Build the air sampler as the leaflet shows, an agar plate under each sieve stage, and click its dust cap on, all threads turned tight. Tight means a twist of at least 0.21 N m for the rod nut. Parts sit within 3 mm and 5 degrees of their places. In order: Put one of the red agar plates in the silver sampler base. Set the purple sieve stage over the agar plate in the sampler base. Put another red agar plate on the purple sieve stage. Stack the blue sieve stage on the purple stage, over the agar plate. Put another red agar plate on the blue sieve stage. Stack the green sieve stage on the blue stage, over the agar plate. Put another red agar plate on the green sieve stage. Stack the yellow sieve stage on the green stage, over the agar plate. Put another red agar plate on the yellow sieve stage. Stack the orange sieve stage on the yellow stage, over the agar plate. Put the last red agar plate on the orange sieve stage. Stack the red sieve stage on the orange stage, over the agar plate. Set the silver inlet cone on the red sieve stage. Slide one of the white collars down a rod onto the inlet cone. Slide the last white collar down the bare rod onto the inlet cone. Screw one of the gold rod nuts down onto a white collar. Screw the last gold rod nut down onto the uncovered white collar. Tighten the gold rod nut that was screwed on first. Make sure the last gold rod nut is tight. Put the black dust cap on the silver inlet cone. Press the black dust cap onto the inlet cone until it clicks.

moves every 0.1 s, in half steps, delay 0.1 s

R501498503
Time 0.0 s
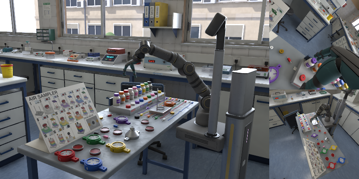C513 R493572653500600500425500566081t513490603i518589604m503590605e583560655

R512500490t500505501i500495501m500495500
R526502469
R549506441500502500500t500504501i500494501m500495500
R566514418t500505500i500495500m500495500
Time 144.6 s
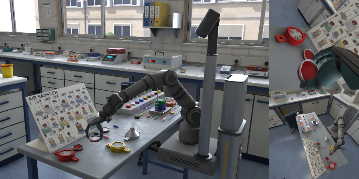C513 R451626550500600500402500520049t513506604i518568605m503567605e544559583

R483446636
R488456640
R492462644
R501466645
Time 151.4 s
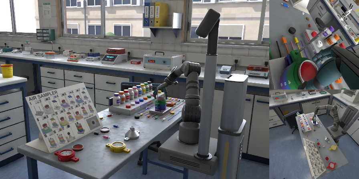C513 R548619698500600500400500504072t513496605i518580606m503581606e585557625

R483440464t500497499
R466432428500496500500
R450444392500484500500
R440464372500472500500
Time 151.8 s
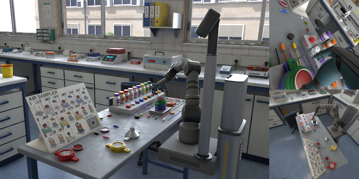C513 R545608690500600500400500503081t513490603i518586605m503590605e583551614

R437484362500464500500
R436494360498462499500
R436498360498460499500
R436500360498460499500
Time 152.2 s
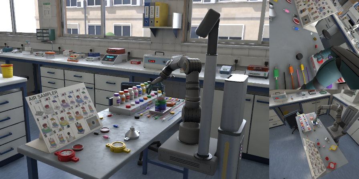C513 R535605669500600501401500484081t513490603i518587605m503590605e579548601

R436502360497460501500
R437504358497462501500e489504419
R436504360497462501500e493508425
R436506360500460500500e497510433
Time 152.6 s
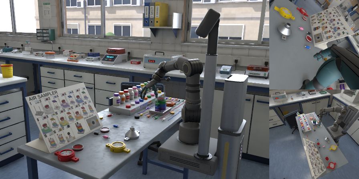C513 R523605644500600500408500461081t513490603i518587605m503590605e577548586

R434508359500460500500e505510444
R436508360498460499500e509510457
R436510360497462501500e511508470
R437512362497462501500e511506483
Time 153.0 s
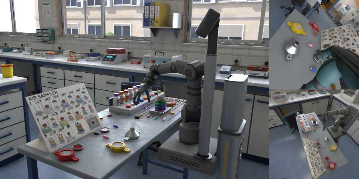C513 R510607615501600501422501438081t513490603i518587605m503590605e578550573

R436516360499460502500e506500496
R436518360498460499500e500496513
R435522362498464499500
R438526367497470501500
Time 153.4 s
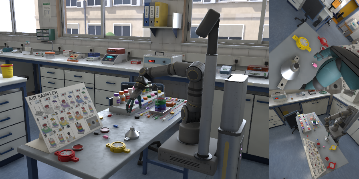C513 R499610589501600501439501421081t513490603i518587605m503590605e578550574

R446526385499480502500
R456524405
R464524423
R463528425
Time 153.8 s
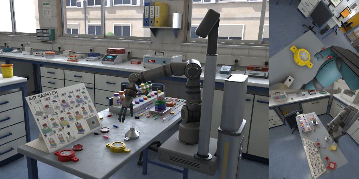C513 R490615569501600501449502414081t513490603i518588605m503590605e574548585

R459538419497500503500
R455550413
R461570424
R474578444
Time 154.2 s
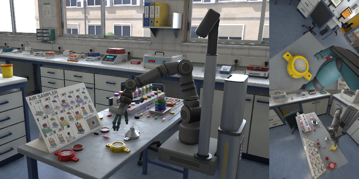C513 R484621557501600501449501414081t513490603i518588605m503590605e565550603

R485558471
R493528489
hold
hold
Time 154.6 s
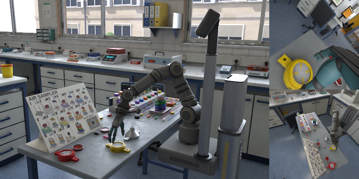C513 R480632549500600500449500414081t513490603i518588605m503590605e555554605

R499500502
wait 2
R501510503
R502526501
R502540501
